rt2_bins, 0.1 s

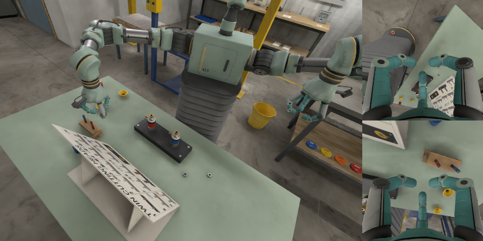R 487 -417 132, 0 1 -100, -56 -83 0, 29, tips 0 -22 132, 19 11 132, -20 11 132. L 344 349 315, 0 -1 -100, 76 65 -1, 29, tips 0 22 133, 19 -11 132, -20 -11 132. Base. Camera 924 16 685, -70 -11 -71, -29 95 13

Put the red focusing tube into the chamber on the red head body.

0 131 122 119 128 128 128 204 128 128 128 128 128 128 128 128 128 128 128 128 128 128 128 203 128 128 128 128 128 128 128 128 128 128 128 128
